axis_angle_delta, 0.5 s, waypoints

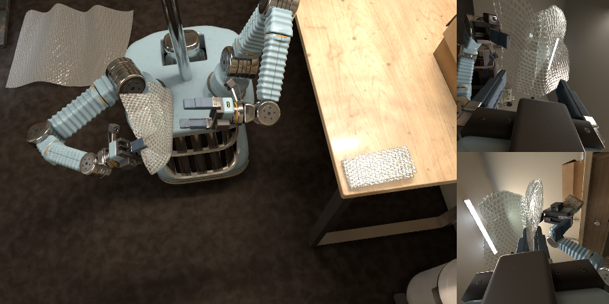R 432 -86 898, 1 86 51, 0 51 -86, 9. L 385 14 938, 0 -97 23, 0 23 97, 93. Camera 950 89 1930, -40 2 -91, 14 99 -4

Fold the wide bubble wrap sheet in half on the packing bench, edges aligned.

right position: 0.0 0.0 0.0; rotation: 0.94 -0.31 0.12 0.1; gripper: 0.5
left position: -0.1 -4.7 0.7; rotation: 1.00 0.08 -0.03 2.1; gripper: 8.9
